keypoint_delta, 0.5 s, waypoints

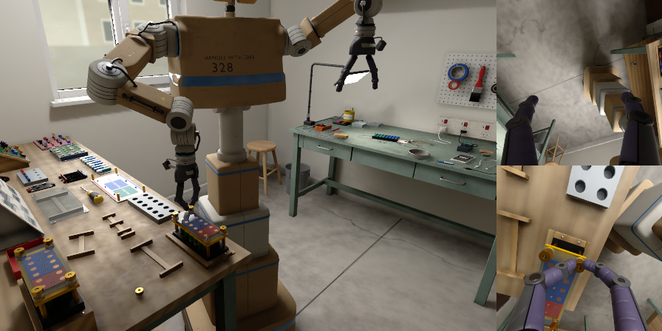R -189 478 876, -1 100 0, 48 0 87, 9, tips 0 -13 145, 0 13 145. L 355 129 1030, 0 100 0, -91 0 -41, 126, tips 0 75 146, 0 -74 147. Base. Camera 1371, 0 36 93, 100 0 0

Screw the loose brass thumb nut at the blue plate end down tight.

R496478493493500480510500517t500490501i500509501 L501500500 B500500500
